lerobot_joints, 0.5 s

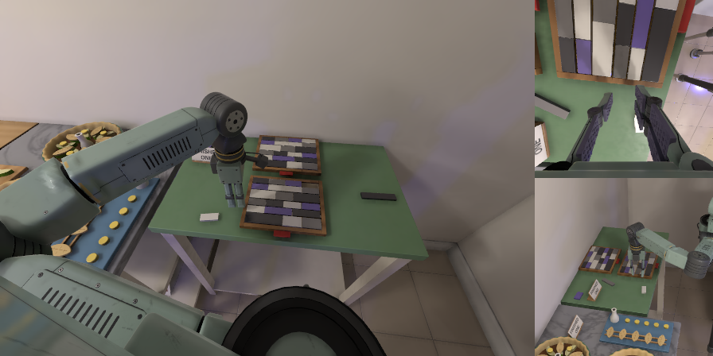R joints -102 102 80 125 73 92 45, 522 235 855, -3 -1 -100, -93 -37 3, 36. Torso joints 586. Base. Head 22 48. Camera 229 29 1314, 62 25 -74, 37 -93 0
{"j1.pos": -102.3, "j2.pos": 102.3, "j3.pos": 80.5, "j4.pos": 124.7, "j5.pos": 73.3, "j6.pos": 91.8, "j7.pos": 44.5, "grip.pos": 30, "t1.pos": 586.5, "forward.pos": 0.0, "left.pos": 0.0, "turn_left.pos": 0.0, "pan.pos": 21.6, "tilt.pos": 48.0}

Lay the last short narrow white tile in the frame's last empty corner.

{"j1.pos": -116.1, "j2.pos": 99.4, "j3.pos": 80.5, "j4.pos": 127.1, "j5.pos": 76.9, "j6.pos": 91.9, "j7.pos": 52.5, "grip.pos": 30, "t1.pos": 586.4, "forward.pos": -0.1, "left.pos": 0.1, "turn_left.pos": 0.0, "pan.pos": 21.5, "tilt.pos": 48.0}
